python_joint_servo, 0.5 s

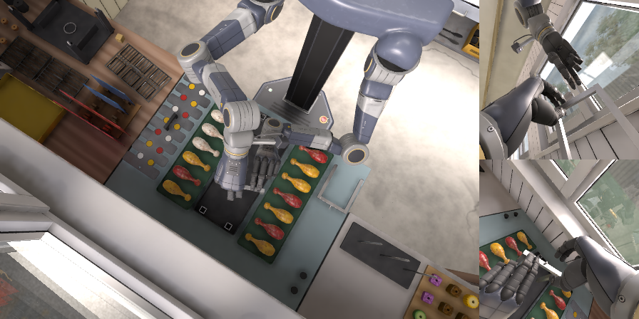R joints 6 98 -59 63 61 -90 31, 605 16 308, 0 0 -100, 94 34 0, 38, tips 15 20 124, 24 73 125, 6 73 125, -10 40 66, -21 39 60. L joints 16 43 -79 90 -81 -82 86, 585 65 261, 94 33 -5, -5 -1 -100, 5, tips 15 -36 124, 24 -55 125, 6 -56 125, -10 -42 56, -22 -42 51. Torso joints 509. Base. Camera 703 85 1135, -18 -12 -98, -52 85 0
right.servo_j([0.112, 1.704, -1.026, 1.100, 1.064, -1.571, 0.539])
right.gripper.move(0.038)
right.move_thumb(0.015, 0.020, 0.124)
right.move_index(0.024, 0.073, 0.125)
right.move_middle(0.006, 0.073, 0.125)
right.move_ring(-0.010, 0.040, 0.066)
right.move_little(-0.021, 0.039, 0.060)
left.servo_j([0.281, 0.747, -1.379, 1.574, -1.418, -1.426, 1.498])
left.gripper.move(0.005)
left.move_thumb(0.015, -0.036, 0.124)
left.move_index(0.024, -0.055, 0.125)
left.move_middle(0.006, -0.056, 0.125)
left.move_ring(-0.010, -0.042, 0.056)
left.move_little(-0.022, -0.042, 0.051)
torso.move(0.509)
base.move(0.000, 0.000, 0.000)

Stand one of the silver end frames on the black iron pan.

right.servo_j([0.113, 1.702, -1.026, 1.104, 1.062, -1.570, 0.543])
right.move_thumb(0.015, 0.020, 0.125)
right.move_index(0.023, 0.074, 0.125)
right.move_middle(0.006, 0.074, 0.126)
right.move_little(-0.021, 0.039, 0.059)
left.servo_j([0.230, 0.763, -1.373, 1.524, -1.460, -1.463, 1.525])
left.gripper.move(0.000)
left.move_thumb(0.025, -0.089, 0.083)
left.move_index(0.017, -0.026, 0.108)
left.move_middle(0.004, -0.028, 0.106)
